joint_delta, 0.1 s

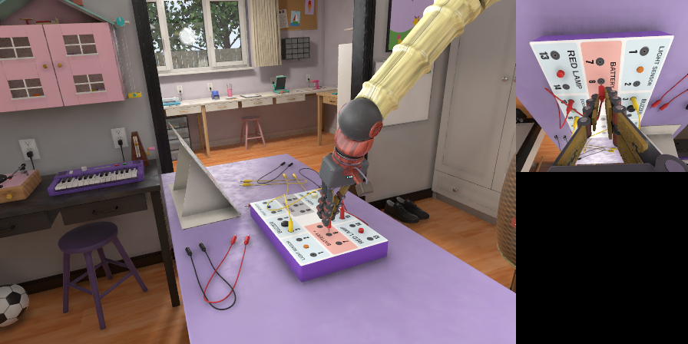R joints -7 36 28 71 -32 46 107, 730 -21 106, 10 -38 -92, 97 24 1, 10. Torso joints 262. Base. Camera 963 677 490, -8 -94 -34, -99 11 -6

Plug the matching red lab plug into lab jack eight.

R494504504496480505520495
